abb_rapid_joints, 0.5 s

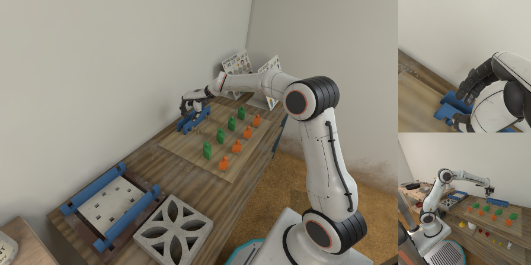R joints 22 28 84 33 38 -69, 786 -172 147, 17 3 -99, 98 14 17, 25, tips 21 43 176, 33 90 178, 9 89 178, -14 57 94, -30 55 84. Torso joints 418. Base. Camera 165 440 736, 52 -58 -63, -74 -67 1
MoveAbsJ [21.5,28.3,84.0,33.1,37.6,-68.8], vmax, fine, tool0;
g_MoveTo 24.9;
Set_thumb [21.0,43.3,176.3];
Set_index [33.4,89.6,178.2];
Set_middle [8.8,89.2,178.1];
Set_ring [-14.0,57.3,93.7];
Set_little [-30.4,55.3,84.2];
Set_torso [418.3];
Set_base [0.0,0.0,0.0];

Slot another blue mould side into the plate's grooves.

MoveAbsJ [29.2,44.5,61.6,30.4,48.0,-74.8], vmax, fine, tool0;
g_MoveTo 24.7;
Set_thumb [21.0,43.4,176.3];
Set_middle [8.8,89.1,178.1];
Set_ring [-14.0,57.3,93.8];
Set_little [-30.1,55.3,84.3];
